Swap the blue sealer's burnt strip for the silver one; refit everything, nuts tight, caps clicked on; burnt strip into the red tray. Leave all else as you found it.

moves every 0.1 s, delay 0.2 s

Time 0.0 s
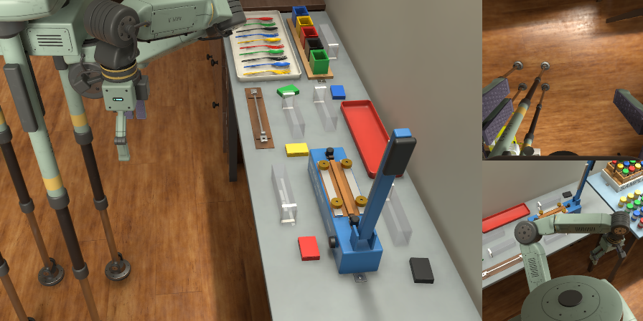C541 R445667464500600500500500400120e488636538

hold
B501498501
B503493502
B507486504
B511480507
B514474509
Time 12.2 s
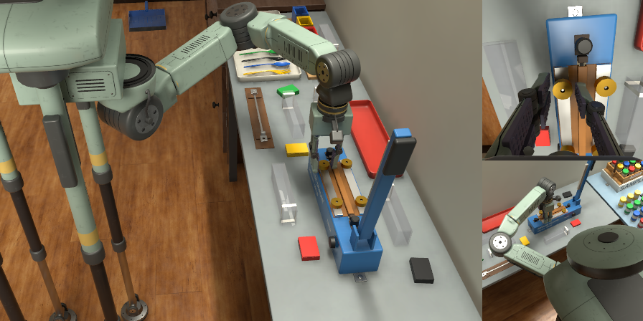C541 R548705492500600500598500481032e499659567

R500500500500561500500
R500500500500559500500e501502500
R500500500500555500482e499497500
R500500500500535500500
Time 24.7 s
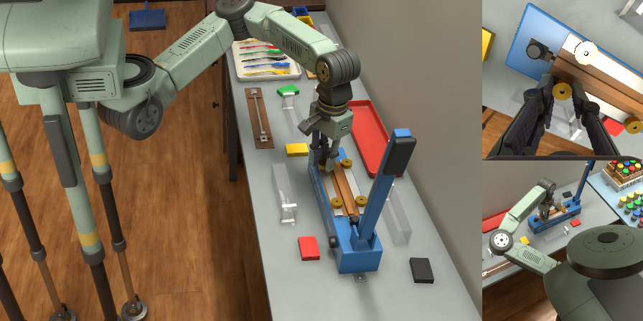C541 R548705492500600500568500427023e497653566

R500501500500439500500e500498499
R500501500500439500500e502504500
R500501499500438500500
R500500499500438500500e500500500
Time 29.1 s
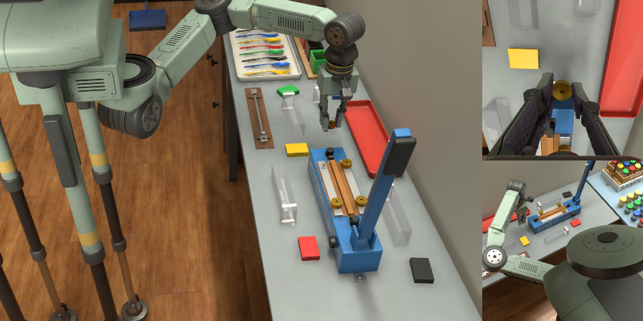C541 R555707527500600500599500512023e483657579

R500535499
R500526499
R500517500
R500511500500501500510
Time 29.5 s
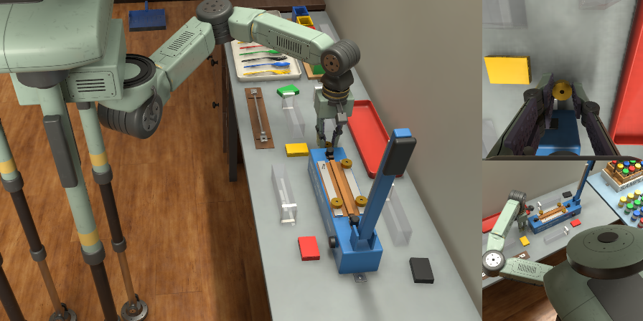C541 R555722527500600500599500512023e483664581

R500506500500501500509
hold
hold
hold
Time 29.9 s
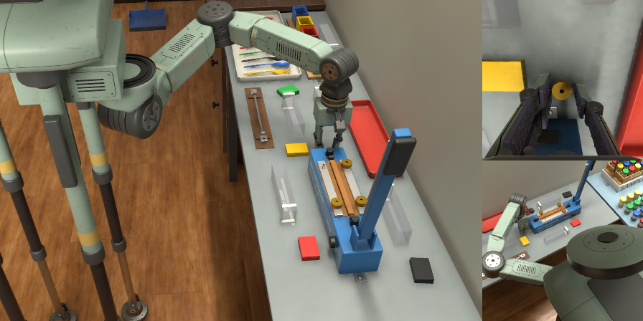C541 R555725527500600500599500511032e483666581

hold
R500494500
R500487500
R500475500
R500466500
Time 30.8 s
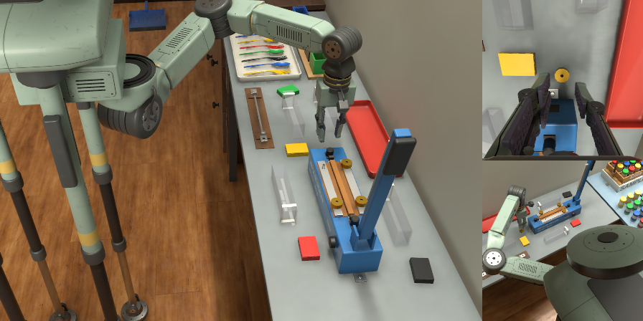C541 R555708527500600500599500511032e482659580

R503477483500535500500
R504490477500547500500
R505498474500552501500e517497487
R505500473500554500500e516494486
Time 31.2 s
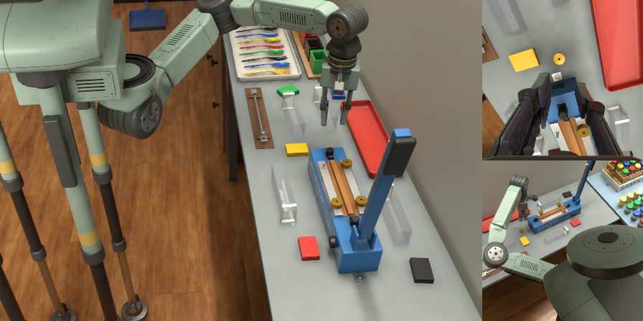C541 R556695520500600500593499464032e487655575

R505500474500554500500
R505500474500553500500e518505487
R505500474500554500500e515497486
R504500474500554500500e514498486
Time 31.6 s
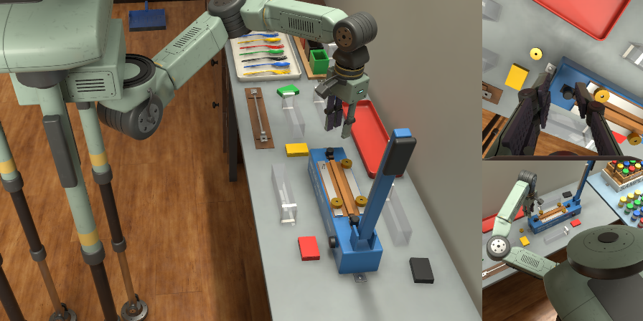C541 R558695510500600500549500413032e492654571

R504500474500554500500
R505503476500551500500
R504509479500544500500
R502515484500533500500
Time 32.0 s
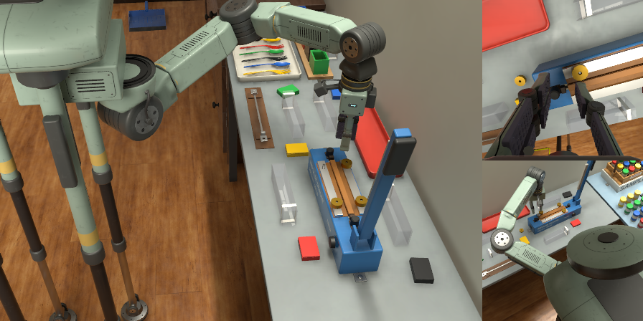C541 R560696498500600500463500407032e502656563

R501517491499519500500
R501517497499507499500
R500514500
R500511500500500500482
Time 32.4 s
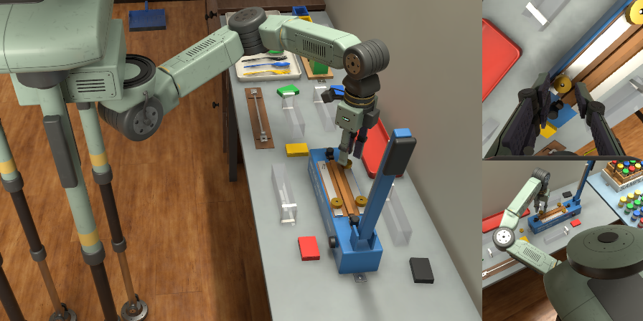C541 R561701493500600500436500423032e505660561

R500506500
hold
hold
hold
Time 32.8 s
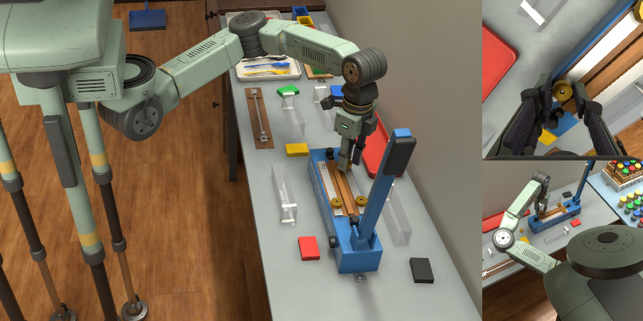C541 R561705493500600500435500424024e505663562

hold
hold
hold
hold
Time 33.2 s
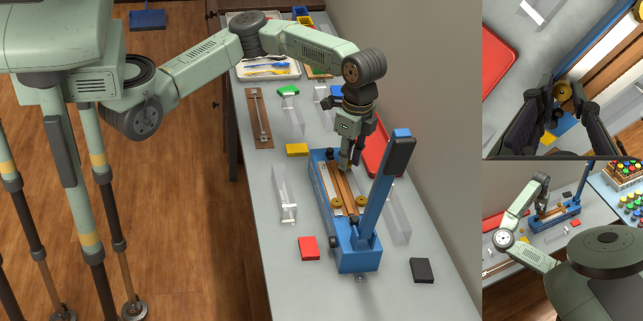C541 R561705493500600500435500424023e505663562

hold
R500499502
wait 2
R500499501500483500500
R500499501500465500500
R501499501500451500500
R500499502500445500500
R500499502500441500500
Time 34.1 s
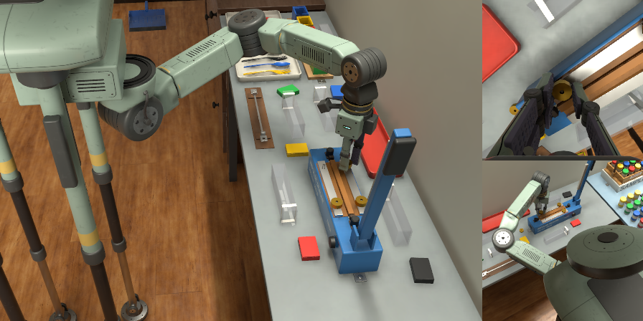C541 R561705493500600499456500410023e504661562

R500499502500441500500
R500499501500440501500
R500499501500441501500
R500499501500440500500
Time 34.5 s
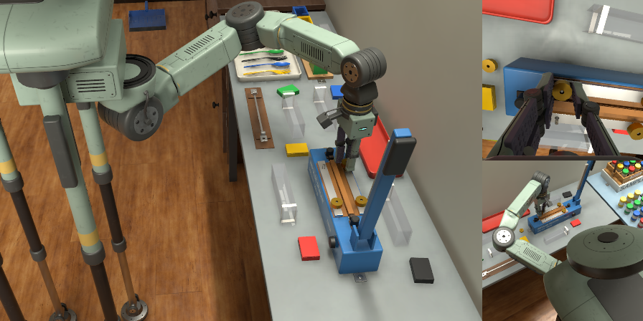C541 R561705493500600500545500411023e503655562

R500499501501440500500
R500499501501441500500
R499499501500440500500e498494499
R500499501500441500500
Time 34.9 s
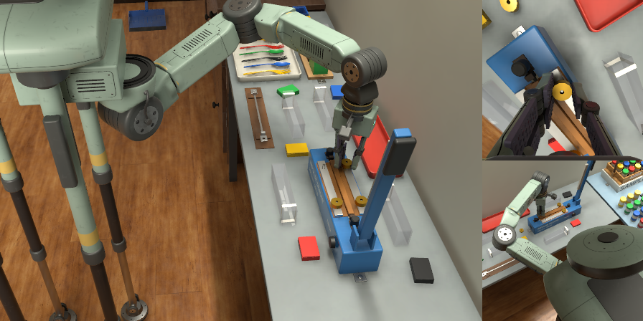C541 R561705493500600500597500477023e501649561

R500499501500442500500e501502500
R500499500500441500500e501502501
R500499500500440500500e500499500
R500499500500442500500e500500500
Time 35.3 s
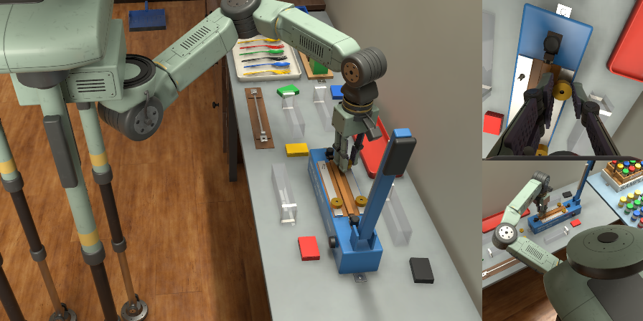C541 R561705493500600500587500550023e501649561

R500499500500441500500
R500499500500441500500e500501500
R500499500500441500500e501502500
R501499500500442500500e499497500
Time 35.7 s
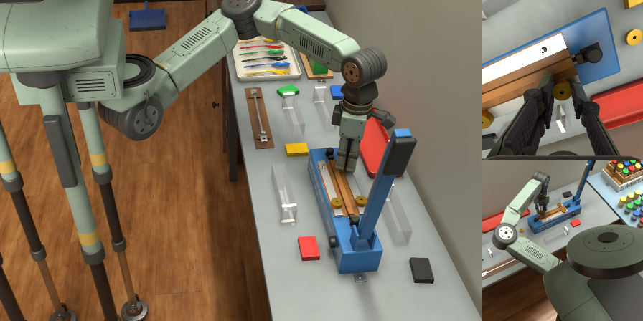C541 R561705494500600500518500598023e500648561

R501499500500442500500e500500500
R501499500500441500500
R501499500500442500500e501504501
R501499501500442499500e501503501
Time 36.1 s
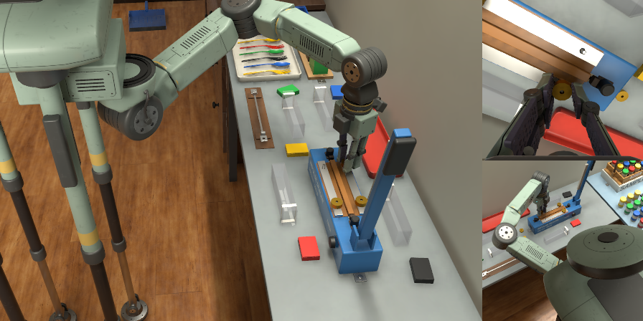C541 R561705493500600500436500577023e501649561

R501499501501442500500
R501499501501447500500
R501499501500458500510
R501499501500476499509
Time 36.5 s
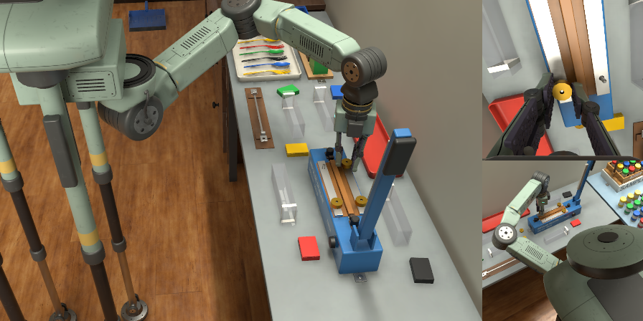C541 R561705493499600500400499493023e500646560

R501499501501491500500
R500500500
R500500500500500500500
hold
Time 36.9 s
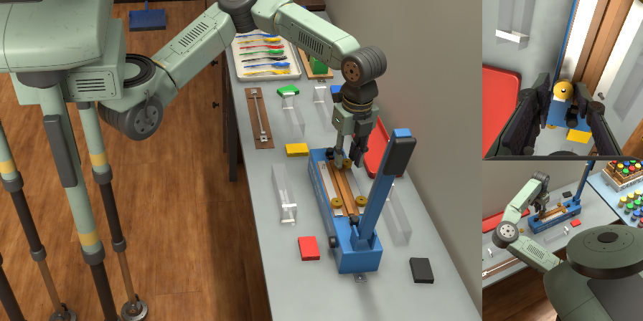C541 R561705494500600500407500463032e499644560

hold
R500501499500524500500
R500501499500548500500
R500500500500558500500e506520505
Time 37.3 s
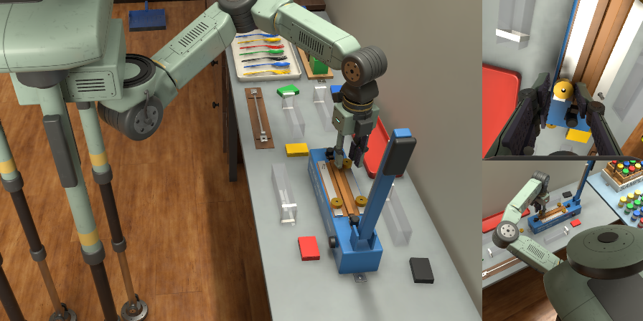C541 R561705494500600500406500467032e499645560

R500500500500561500500
R500500500500561500500
R500500500500561500500
R500500500500561500500
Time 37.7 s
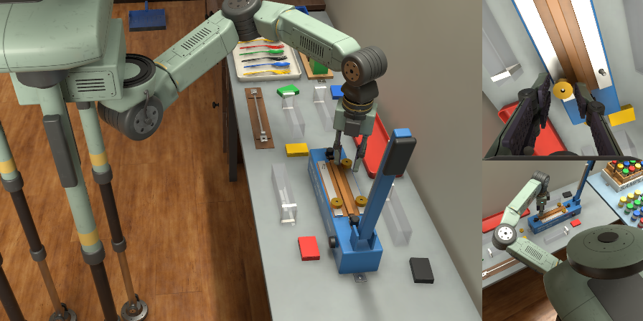C541 R561705494500600500413500549032e502652561

R500500500500561500500
R500500500500560500500
R500500500500561500500
R500500500500561500500e501503500
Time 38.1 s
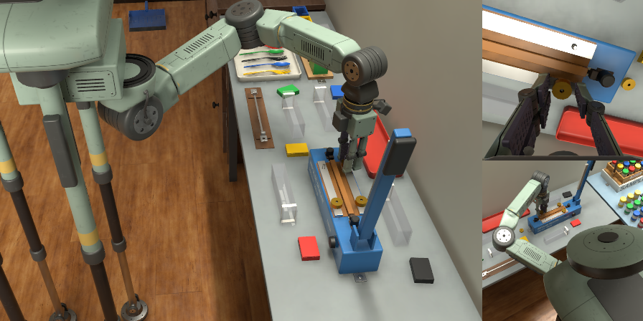C541 R561705494500600500473500596032e503657562

R500500500500561500500e500500500
R500500500500561499500
R500500500500561500500e501504500
R500500500500561500500e498494500
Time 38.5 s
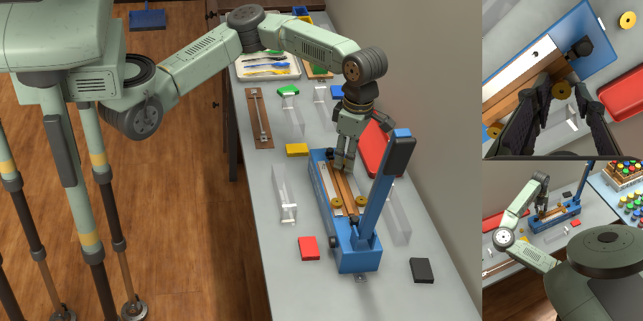C541 R561705494500600500558500581032e504659562

R500500500500561500500
R500500500500560500500
R500501500500560500500e500500500
R500500500500561500500e499494499
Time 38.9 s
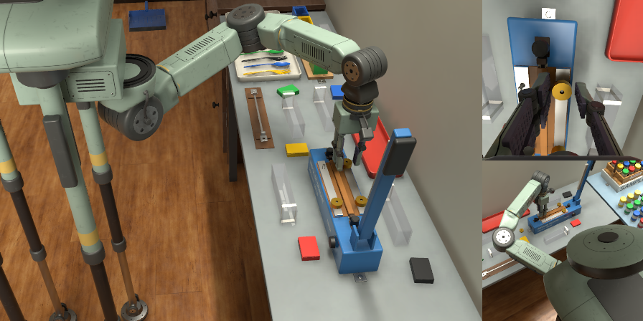C541 R561705494500600500600500494032e504660562

R499499500500562500500
R500500500500561500500e500499500
R500501500500555500482e499496500
R500499500500533500500
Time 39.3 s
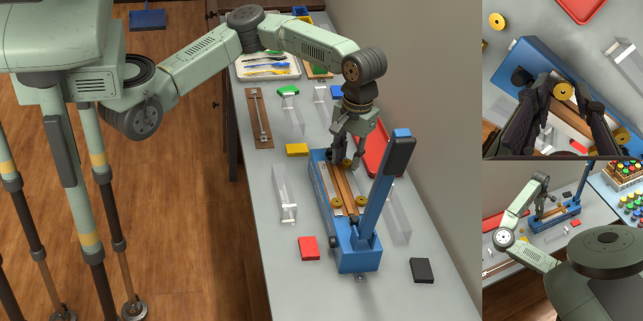C541 R561705494500600500567500426032e504660562

R500500500500512500500
hold
hold
hold
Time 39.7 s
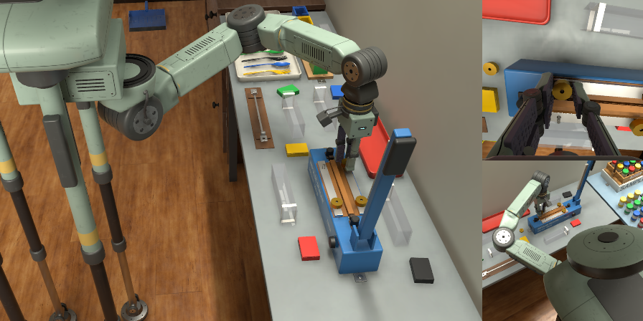C541 R561705493500600500520500402024e504659562

R500500501500495500500
R500500501500476500500
R500500501500454500500
R500500501500442500500
